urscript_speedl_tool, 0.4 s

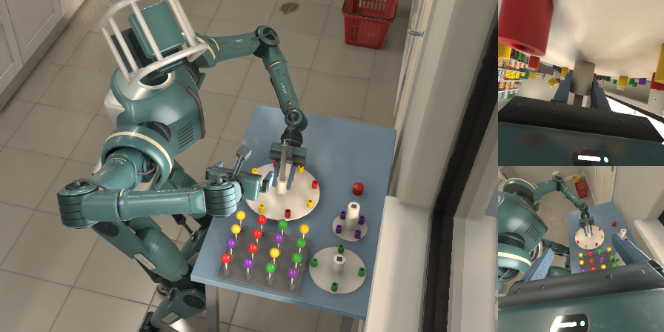R 11 1129 1065, 24 50 83, 96 -1 -26, 110. L 127 1518 1382, -22 50 -84, 97 0 -26, 33. Base. Camera 1577, 1 72 69, 100 -2 0

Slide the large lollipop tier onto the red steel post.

speedl(in_tool([-0.015, -0.007, 0.005, -0.05, 0.07, -0.04]), a=5) # right
rq_move(93) # right
speedl(in_tool([-0.005, 0.002, -0.028, -0.01, 0.00, 0.01]), a=5) # left
rq_move(113) # left
set_base([0.000, 0.000, 0.000])
